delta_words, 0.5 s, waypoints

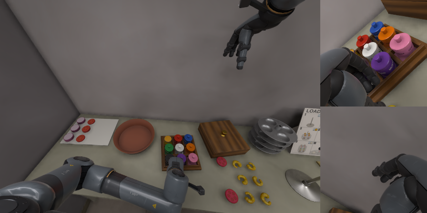R 259 146 412, 0 100 0, 14 0 99, 96, tips 17 -13 122, 29 106 123, 6 107 125, -18 107 121. L 84 631 208, 1 100 0, -14 0 -99, 28, tips 16 -24 123, 26 -70 124, 6 -69 124, -13 -40 67. Base. Camera 725, 0 67 74, 100 0 0

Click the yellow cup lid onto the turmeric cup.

R right 0 L left 22 down 39 near 17 ccw 3 close 1t500500500i500500500m500500500r500500500 B500500500
